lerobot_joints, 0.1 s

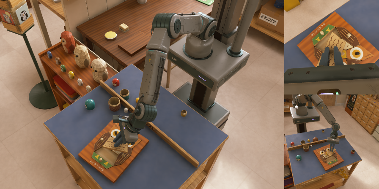R joints -4 55 24 78 -69 46 -86, 754 131 96, 49 -28 -83, -50 -87 0, 11. Torso joints 524. Camera 1076 624 1144, -43 -45 -78, -73 68 1
{"j1.pos": -4.2, "j2.pos": 54.7, "j3.pos": 23.7, "j4.pos": 77.7, "j5.pos": -69.1, "j6.pos": 45.6, "j7.pos": -86.3, "grip.pos": 10, "t1.pos": 523.9}

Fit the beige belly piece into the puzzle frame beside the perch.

{"j1.pos": -7.7, "j2.pos": 62.7, "j3.pos": 22.0, "j4.pos": 61.6, "j5.pos": -63.6, "j6.pos": 56.5, "j7.pos": -83.9, "grip.pos": 0, "t1.pos": 523.8}
